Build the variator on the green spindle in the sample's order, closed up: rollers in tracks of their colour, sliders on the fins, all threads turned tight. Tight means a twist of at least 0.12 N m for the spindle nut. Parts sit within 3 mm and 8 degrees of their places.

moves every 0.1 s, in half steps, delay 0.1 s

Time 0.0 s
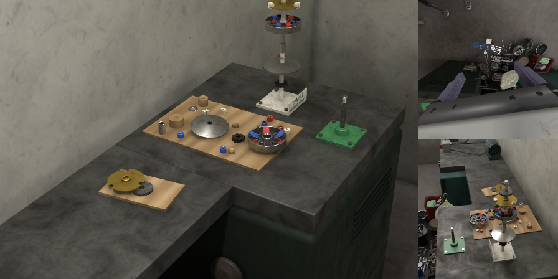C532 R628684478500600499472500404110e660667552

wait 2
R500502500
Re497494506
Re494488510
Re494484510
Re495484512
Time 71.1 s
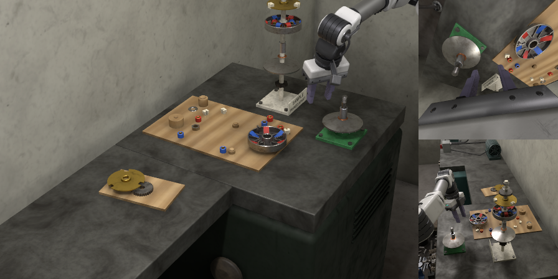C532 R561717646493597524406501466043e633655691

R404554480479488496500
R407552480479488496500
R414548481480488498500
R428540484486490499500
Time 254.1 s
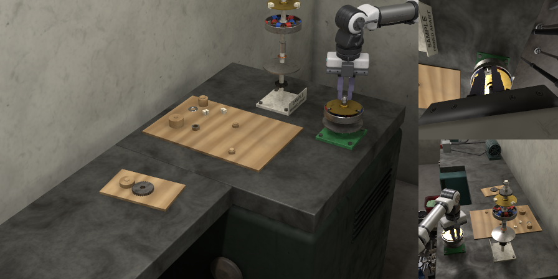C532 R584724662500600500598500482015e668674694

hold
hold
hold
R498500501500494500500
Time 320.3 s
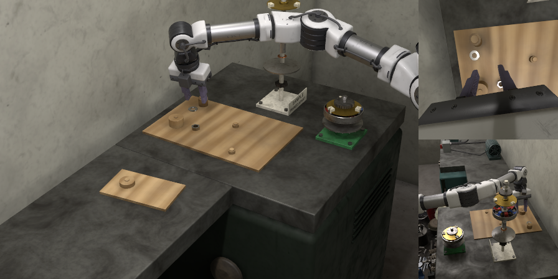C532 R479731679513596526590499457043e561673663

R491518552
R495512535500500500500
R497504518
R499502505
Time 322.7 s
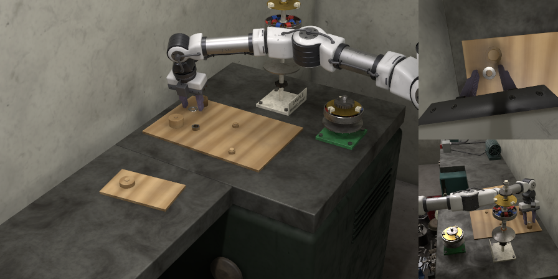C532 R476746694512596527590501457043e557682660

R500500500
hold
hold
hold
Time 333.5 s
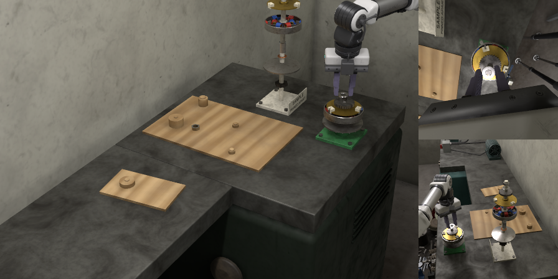C532 R580715650501599510599500490028e656660693

R507504508
R503504505
R501506502
R500506500
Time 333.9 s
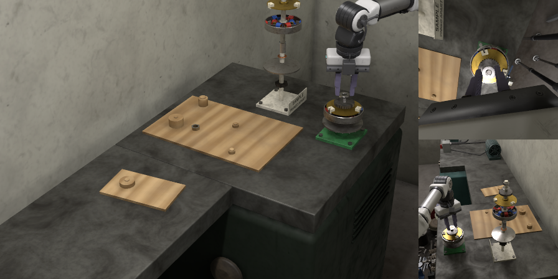C532 R582715652501599510599500490028e658661693

R500506500
R500506500
R498506501
R498508501
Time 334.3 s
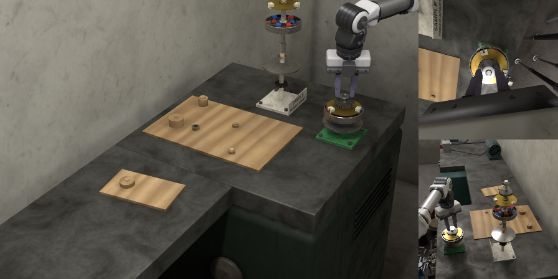C532 R582717652501599510599500490028e658662693

R498510501
R498514501
R498518501
R498512501
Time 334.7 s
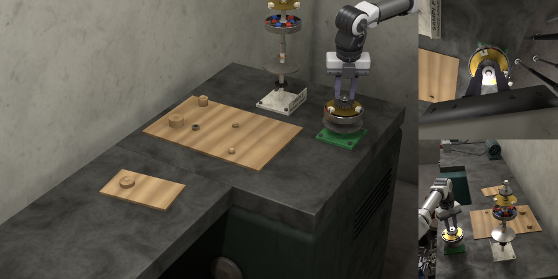C532 R582718652501599510599500490028e658662693

R498508501
R498506501
R498506501
R498506501
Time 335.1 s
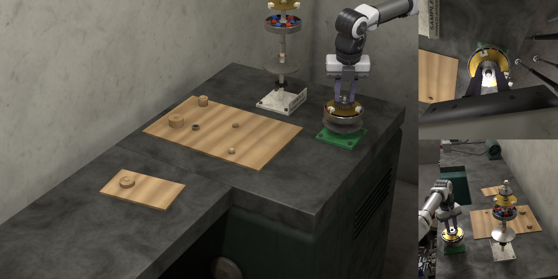C532 R582720652501599510599500490028e658663693

R498506501
hold
hold
R498500501
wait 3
R500500500
hold
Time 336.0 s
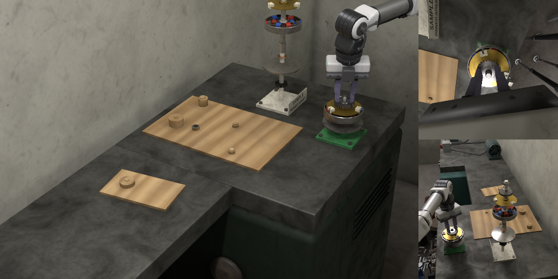C532 R582720652501599510599500490028e658663693

hold
hold
R500500500500500500510
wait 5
R500498500
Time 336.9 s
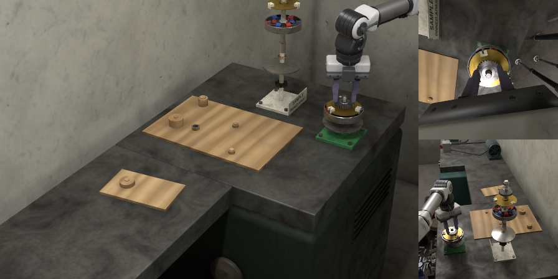C532 R582720652501599510599500490038e658663693

R496480500500498500500
R488462503500496500500
R457462507500486500497
R424476510498472501500
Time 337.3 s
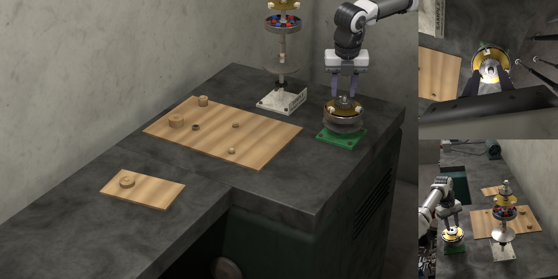C532 R580715652501599510600500492038e657661693

R404498510498464501500
R395518511499462503500
R393528512499462503500e413530498
R395530511501462502500e415532494
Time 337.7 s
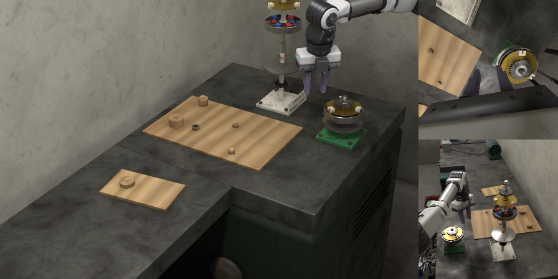C532 R559716655498600509598501519035e641663693

R395532511502460503500
R395532511500460504500
R393532512502462503500
R393532512502462503500
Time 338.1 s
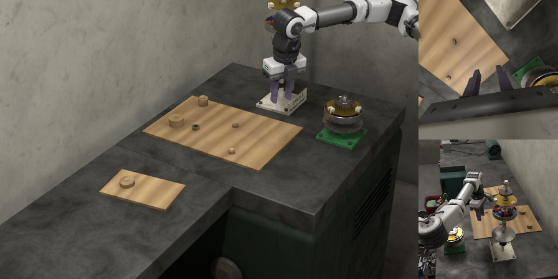C532 R536722657494600508589502546035e623669691

R394532509502460503500
R395532511502460503500
R393532512503462505500
R394532514503462505500
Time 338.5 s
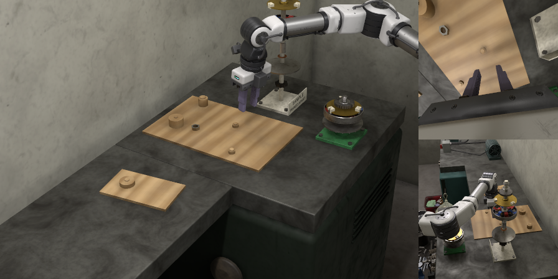C532 R516728659491599507574502568035e606674685

R395532511505462504500
R395534511505462504500
R401530510503464505500
R413528510505468504500
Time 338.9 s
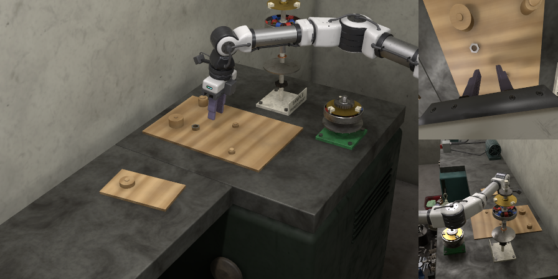C532 R490736662487599506549501587035e590679673

R435520508505476504500
R458514504502484503500
R479506503501492502500
R492502502
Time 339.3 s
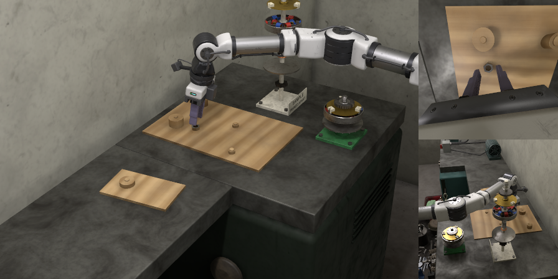C532 R478740663484599505534500594035e578683662

hold
hold
hold
R500504500
R500508500
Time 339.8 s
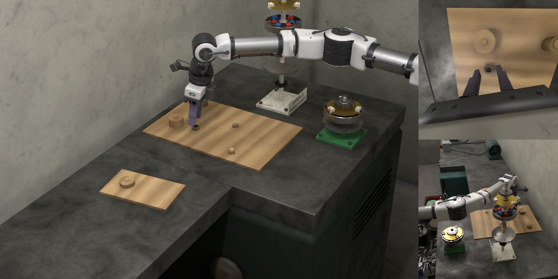C532 R478740664484599506534500594035e578683661

R502512499500502500500
R502512499
R500512500
R500512500
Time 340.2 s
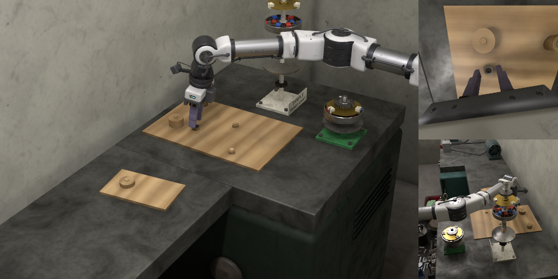C532 R478742664484599506535500594035e578684661

R500512500
R500510500
R500510500
R500512500
